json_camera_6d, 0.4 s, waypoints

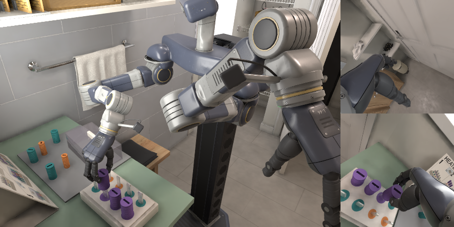R -219 195 787, -4 86 51, -56 40 -73, 31, tips 16 23 124, 24 70 126, 6 70 125, -10 43 56, -22 42 51. L 187 122 355, -2 86 52, -43 -48 77, 96, tips 15 12 123, 21 -106 124, 4 -106 125, -13 -107 122, -28 -104 102. Base. Camera 736, 3 -86 -51
{"right": {"position": [-0.219, 0.195, 0.787], "rotation": [0.831, 0.307, -0.465, -0.556, 0.404, -0.727], "gripper": 0.031, "thumb": [0.016, 0.023, 0.124], "index": [0.024, 0.070, 0.126], "middle": [0.006, 0.070, 0.125], "ring": [-0.010, 0.043, 0.056], "little": [-0.022, 0.042, 0.051]}, "left": {"position": [0.187, 0.122, 0.355], "rotation": [-0.904, 0.205, -0.374, -0.426, -0.476, 0.769], "gripper": 0.096, "thumb": [0.015, 0.012, 0.123], "index": [0.021, -0.106, 0.124], "middle": [0.004, -0.106, 0.125], "ring": [-0.013, -0.107, 0.122], "little": [-0.028, -0.104, 0.102]}, "base": [0.000, 0.000, 0.000]}

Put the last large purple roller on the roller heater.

{"right": {"position": [-0.219, 0.201, 0.791], "rotation": [0.830, 0.310, -0.464, -0.557, 0.403, -0.726], "gripper": 0.016, "thumb": [0.016, 0.034, 0.122], "index": [0.023, 0.063, 0.124], "middle": [0.006, 0.066, 0.124], "ring": [-0.010, 0.043, 0.056], "little": [-0.021, 0.042, 0.051]}, "left": {"position": [0.187, 0.122, 0.355], "rotation": [-0.904, 0.205, -0.374, -0.426, -0.475, 0.770], "gripper": 0.096, "thumb": [0.015, 0.012, 0.123], "index": [0.021, -0.106, 0.124], "middle": [0.004, -0.106, 0.125], "ring": [-0.013, -0.107, 0.122], "little": [-0.028, -0.104, 0.102]}, "base": [0.000, 0.000, 0.000]}
